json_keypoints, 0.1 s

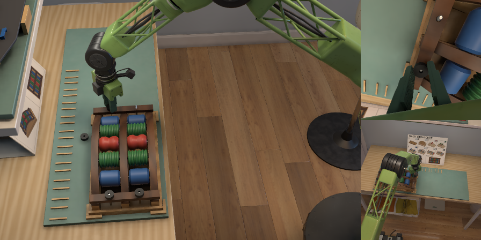R 1006 -32 858, -1 0 -100, -71 71 0, 25. Base. Camera 646 1050 2001, 8 -68 -73, -99 -13 1
{"arm": {"points": [1007.4, -31.1, 978.4, 1022.4, -47.6, 858.3, 990.2, -15.5, 858.5]}, "base": [0.0, 0.0, 0.000]}

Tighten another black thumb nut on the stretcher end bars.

{"arm": {"points": [1007.9, -31.5, 978.4, 1015.3, -48.8, 858.4, 999.8, -15.7, 858.3]}, "base": [0.1, 0.1, 0.000]}
